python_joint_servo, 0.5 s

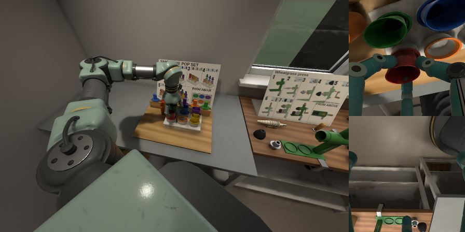R joints -1 126 -4 126 -83 78 97, 318 -411 257, 0 0 -100, 0 100 0, 142, tips 0 -82 147, 71 41 147, -71 41 147. L joints 90 68 -95 113 -124 104 -37, 424 370 121, 0 1 -100, 65 -76 0, 32, tips 0 22 146, 22 -13 146, -21 -12 146. Torso joints 358. Base. Head 41 47. Camera 84 52 592, 51 45 -74, 66 -75 0
right.servo_j([-0.022, 2.204, -0.069, 2.195, -1.456, 1.356, 1.688])
right.gripper.move(0.142)
right.move_thumb(0.000, -0.082, 0.147)
right.move_index(0.071, 0.041, 0.147)
right.move_middle(-0.071, 0.041, 0.147)
left.servo_j([1.579, 1.189, -1.658, 1.976, -2.173, 1.808, -0.637])
left.gripper.move(0.032)
left.move_thumb(0.000, 0.022, 0.146)
left.move_index(0.022, -0.013, 0.146)
left.move_middle(-0.021, -0.012, 0.146)
torso.move(0.358)
base.move(0.000, 0.000, 0.000)
head.move(0.720, 0.824)

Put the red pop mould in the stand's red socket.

right.servo_j([-0.021, 2.203, -0.070, 2.195, -1.457, 1.356, 1.688])
left.servo_j([1.628, 1.192, -1.645, 1.975, -2.163, 1.875, -0.624])
left.gripper.move(0.045)
left.move_thumb(0.000, 0.030, 0.147)
left.move_index(0.028, -0.016, 0.146)
left.move_middle(-0.027, -0.016, 0.147)
